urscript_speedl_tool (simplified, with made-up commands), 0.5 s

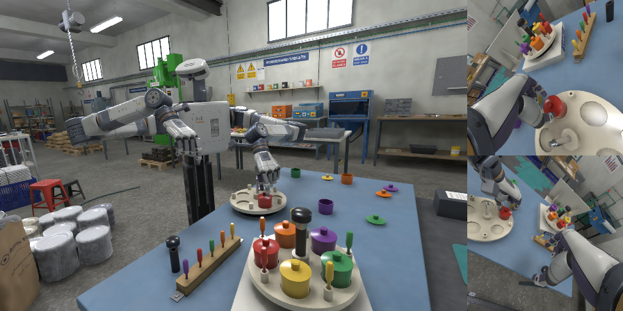R -158 179 728, 0 100 0, 80 0 -60, 47, tips 15 4 124, 15 89 125, 6 43 74, -10 40 66, -22 39 60. L 96 317 766, 3 100 -3, -22 3 97, 25, tips 15 -18 124, 15 -73 125, 6 -44 67, -10 -40 59, -22 -40 54. Base. Camera 416, -1 23 97, 100 5 0

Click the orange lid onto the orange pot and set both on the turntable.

right: speedl(in_tool([0.000, 0.000, 0.000, 0.00, 0.00, 0.00]), a=5)
right: rq_move(129)
right: set_thumb([0.000, 0.000, 0.000])
right: set_index([0.000, 0.000, 0.000])
right: set_middle([0.000, 0.000, 0.000])
right: set_ring([0.000, 0.000, 0.000])
right: set_little([0.000, 0.000, 0.000])
left: speedl(in_tool([-0.157, -0.003, -0.038, -0.01, 0.00, -0.08]), a=5)
left: rq_move(194)
left: set_thumb([0.000, -0.002, 0.000])
left: set_index([0.001, 0.002, 0.001])
left: set_middle([0.000, 0.001, 0.012])
left: set_ring([0.001, 0.001, 0.002])
left: set_little([0.001, 0.003, 0.009])
set_base([0.000, 0.000, 0.000])
